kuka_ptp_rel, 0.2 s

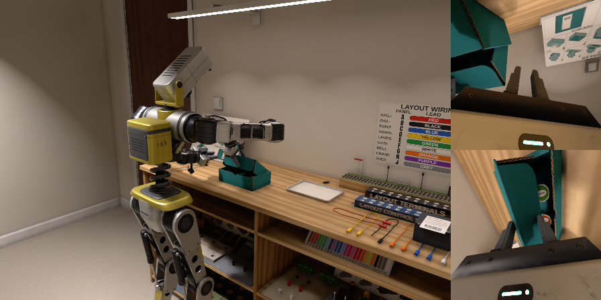R joints 84 26 -97 119 47 -87 7, 437 -47 134, 55 0 -84, -84 0 -55, 46. L joints 42 46 -97 131 -45 -87 69, 412 126 133, 99 -6 -13, 11 88 46, 22. Torso joints 471. Base. Camera -823 -1177 647, 69 68 -26, 70 -71 -1

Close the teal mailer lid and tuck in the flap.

R: PTP_REL {A1 -2.02, A2 -0.58, A3 -3.72, A4 2.70, A5 -9.30, A6 -1.51, A7 4.90}
R: GRIP(45.2)
L: PTP_REL {A1 2.04, A2 0.52, A3 -0.31, A4 0.88, A5 3.35, A6 0.10, A7 -8.48}
